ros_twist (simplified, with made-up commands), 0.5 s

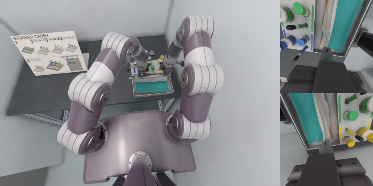R 460 -232 112, 3 0 -100, 100 2 3, 2. L 456 -62 117, 3 -1 -100, -100 0 -3, 2. Base. Head -6 66. Camera 3 -7 854, 40 -4 -91, -10 -100 0

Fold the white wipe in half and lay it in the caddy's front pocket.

right_twist: {linear: {x: -0.052, y: -0.001, z: -0.040}, angular: {x: 0.00, y: -0.07, z: 0.00}}
right_gripper: {position: 0.006}
left_twist: {linear: {x: -0.048, y: 0.000, z: -0.044}, angular: {x: 0.01, y: -0.09, z: 0.00}}
left_gripper: {position: 0.001}
cmd_vel: {linear: {x: 0.000, y: 0.000}, angular: {z: 0.000}}
head: {pan: 0.00, tilt: 0.00}
